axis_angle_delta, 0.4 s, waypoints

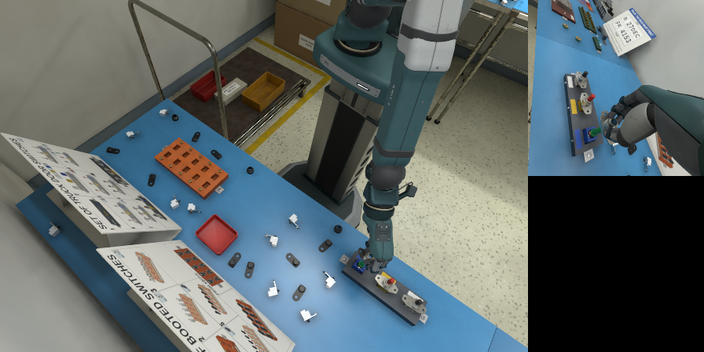R 444 404 120, 3 -1 -100, 68 73 1, 15, tips 15 32 124, 24 62 125, 7 62 124. Base. Camera 812 384 870, -38 -37 -85, -72 69 2

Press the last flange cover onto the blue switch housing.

position: -0.1 0.0 -2.7; rotation: 0.39 -0.88 0.26 0.7; gripper: 0.1; thumb: 0.2 2.2 -0.9; index: -0.2 -1.3 -0.4; middle: -0.1 -1.1 -0.5
base: 0.0 0.0 0.0
